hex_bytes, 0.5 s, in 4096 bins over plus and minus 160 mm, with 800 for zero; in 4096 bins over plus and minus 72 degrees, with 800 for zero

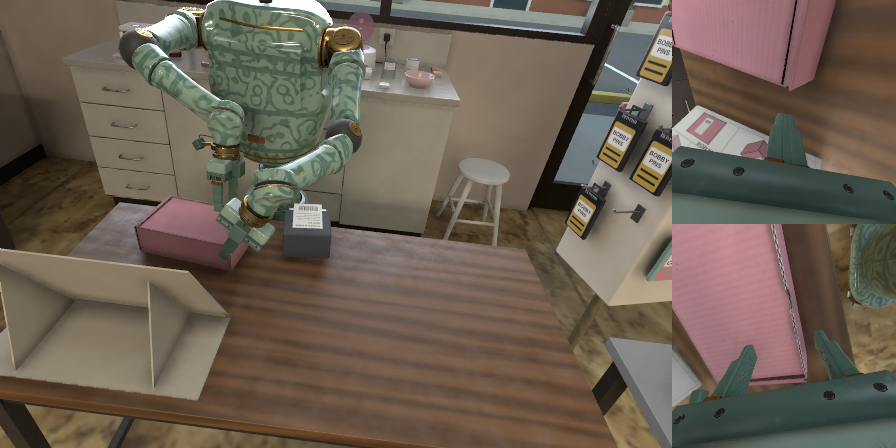R -239 583 907, -5 99 -14, 23 15 96, 70. L -199 595 715, -52 85 2, 82 51 -25, 0. Base. Camera 686, 5 57 82, 100 -8 0

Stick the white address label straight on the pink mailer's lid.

7FD7FC7C48008008005C4800800800800800800FEE800800800
